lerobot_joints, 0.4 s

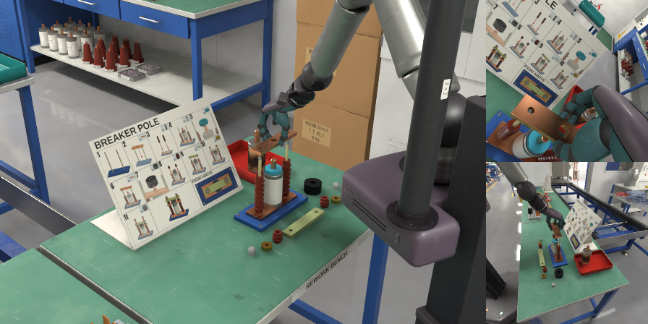R joints -9 40 -3 111 -60 -14 45, 556 103 1029, 1 -1 -100, 91 42 1, 30, tips 15 23 124, 25 69 125, 7 69 125, -10 43 56, -22 42 51. Torso joints 858. Camera -733 795 1756, 80 -37 -48, -42 -91 1
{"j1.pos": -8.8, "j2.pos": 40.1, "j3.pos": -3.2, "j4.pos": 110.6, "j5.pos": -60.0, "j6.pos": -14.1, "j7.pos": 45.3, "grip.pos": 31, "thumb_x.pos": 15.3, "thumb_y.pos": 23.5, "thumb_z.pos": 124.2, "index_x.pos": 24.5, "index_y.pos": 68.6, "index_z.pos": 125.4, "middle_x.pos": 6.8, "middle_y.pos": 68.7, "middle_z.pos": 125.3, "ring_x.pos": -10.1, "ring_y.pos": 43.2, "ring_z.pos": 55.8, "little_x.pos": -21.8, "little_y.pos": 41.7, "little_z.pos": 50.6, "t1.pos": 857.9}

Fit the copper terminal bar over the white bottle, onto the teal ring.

{"j1.pos": -12.4, "j2.pos": 44.2, "j3.pos": -7.6, "j4.pos": 110.0, "j5.pos": -53.2, "j6.pos": -18.2, "j7.pos": 40.3, "grip.pos": 16, "thumb_x.pos": 18.1, "thumb_y.pos": 50.8, "thumb_z.pos": 115.2, "index_x.pos": 21.8, "index_y.pos": 53.0, "index_z.pos": 120.4, "middle_x.pos": 5.4, "middle_y.pos": 55.8, "middle_z.pos": 119.8, "ring_x.pos": -10.4, "ring_y.pos": 42.6, "ring_z.pos": 56.1, "little_x.pos": -21.4, "little_y.pos": 41.7, "little_z.pos": 50.6, "t1.pos": 858.0}
